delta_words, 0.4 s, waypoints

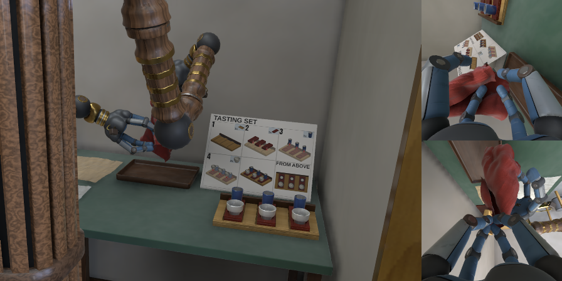R -174 288 1469, -60 77 22, -75 -45 -48, 0, tips 0 -9 179, 13 3 179, -4 10 178, -13 1 180. L -191 433 1416, 89 43 14, -19 64 -74, 41, tips 0 31 179, 72 0 179, 0 -30 179, -30 0 179. Base. Camera 617, 2 28 96, 100 -6 0

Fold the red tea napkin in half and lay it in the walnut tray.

R right 0 tipaway 0t500528480i462497469m504463471r542499467 L left 7 down 1 away 5 open 1i500500500m500500500r500500500 B500500500
